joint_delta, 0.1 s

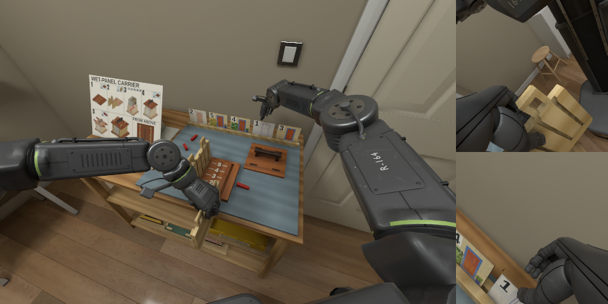R joints 97 25 -125 38 100 -38 43, 763 -315 139, 11 12 -99, 93 -37 6, 22, tips 12 22 104, 17 57 106, 4 57 106, -10 57 102, -23 59 92. L joints 97 31 -107 113 125 -53 -65, 351 -1 123, 1 -2 -100, 65 76 -1, 9, tips 12 -25 104, 16 -47 106, 3 -46 106, -10 -44 102, -23 -42 91. Torso joints 707. Base. Head -12 44. Camera 135 -18 561, 70 -15 -70, -21 -98 0

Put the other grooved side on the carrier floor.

Rt501500500i500500499m500500500r500500500l500500500 L493498506489502498488491t501475490i501518492m500503499r501503499l499500501 B500500500
